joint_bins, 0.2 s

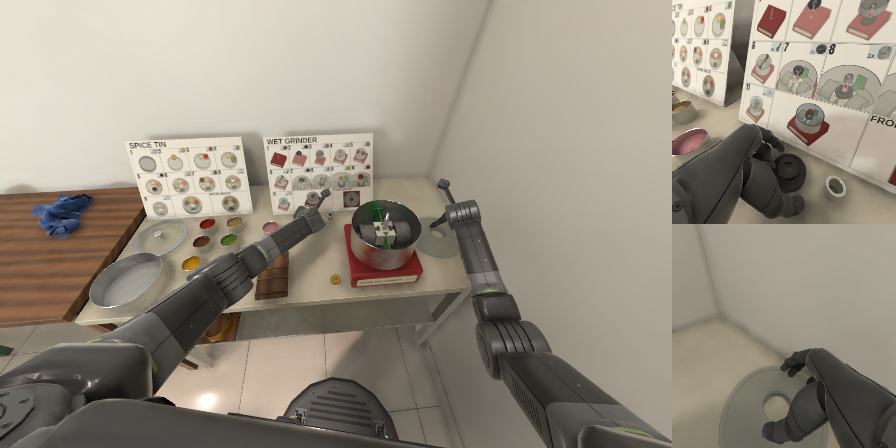R joints 37 13 -13 68 -7 -66 78, 659 -302 87, 39 24 -89, 51 -86 0, 76, tips 15 1 125, 24 92 126, 6 92 126, -10 40 66, -22 39 60. L joints 50 11 -57 46 -1 -54 121, 687 174 14, 47 -27 -84, -49 -87 0, 46, tips 15 -5 124, 15 -89 125, 6 -44 74, -10 -40 66, -21 -39 59. Torso joints 390. Base. Head 7 47. Camera 73 9 661, 68 8 -73, 12 -99 0

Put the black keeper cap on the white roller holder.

128 128 128 128 128 128 128 201 128 128 128 128 128 128 128 128 128 128 128 128 128 128 128 128 128 128 128 128 128 128 99 128 126 128 128 130 128 128 128 128 128 128 128 128 128 128 128 128 128 128 128 128
